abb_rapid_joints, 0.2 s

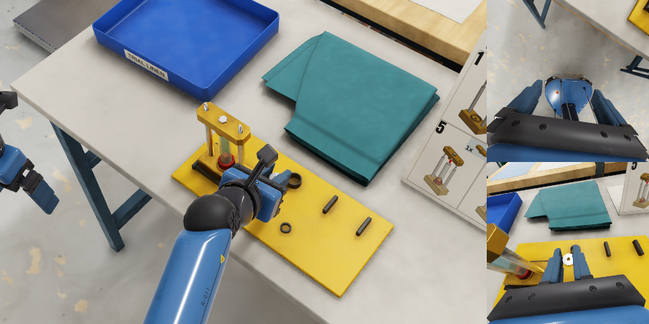R joints -2 3 84 -24 -35 -150, 629 -245 78, 80 -20 -57, -24 -97 0, 22. L joints -12 2 112 5 -108 -172, 444 121 131, 8 -9 -99, -11 -99 9, 94. Torso joints 806. Base. Camera 108 -373 912, 53 19 -83, 31 -95 -2
T_ROB_R: MoveAbsJ [-2.4,2.9,83.8,-24.3,-34.7,-150.3], vmax, fine, tool0;
T_ROB_R: g_MoveTo 21.7;
T_ROB_L: MoveAbsJ [-12.1,1.8,112.0,4.6,-108.3,-172.3], vmax, fine, tool0;
T_ROB_L: g_MoveTo 94.0;
Set_torso [806.0];
Set_base [0.0,0.0,0.0];

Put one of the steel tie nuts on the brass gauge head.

T_ROB_R: MoveAbsJ [-4.1,-1.0,96.2,-22.9,-43.6,-151.9], vmax, fine, tool0;
T_ROB_R: g_MoveTo 9.9;
Set_base [-0.2,0.1,0.0];
